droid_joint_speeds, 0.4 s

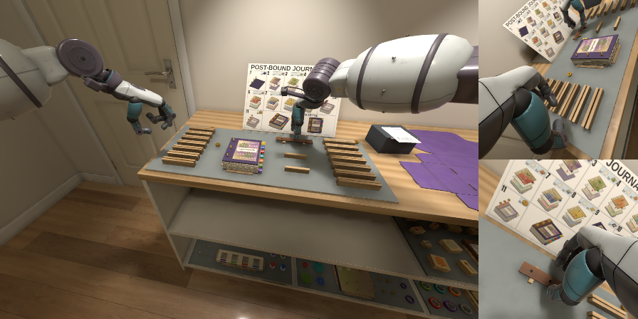R joints 144 30 -113 84 -107 57 -117, 942 -92 66, 0 0 -100, 100 0 0, 40, tips 22 27 153, 30 88 154, 6 89 154. L joints 139 74 -94 103 103 -60 -12, 742 388 121, -1 0 -100, -77 64 0, 16, tips 24 -33 133, 26 -84 135, 8 -55 93. Torso joints 270. Base. Camera 266 16 412, 78 15 -61, 18 -98 0

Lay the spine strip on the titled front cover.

[-0.07, 0.00, -0.02, 0.01, -0.08, -0.04, 0.05, 0.67, 0.000, 0.000, 0.000, 0.000, 0.000, 0.000, 0.000, 0.000, 0.000, 0.00, 0.00, 0.00, 0.00, 0.00, 0.00, 0.00, 0.86, 0.000, 0.000, 0.000, 0.000, 0.000, 0.000, 0.000, 0.000, 0.000, 0.000, 0.000, 0.000, 0.000]
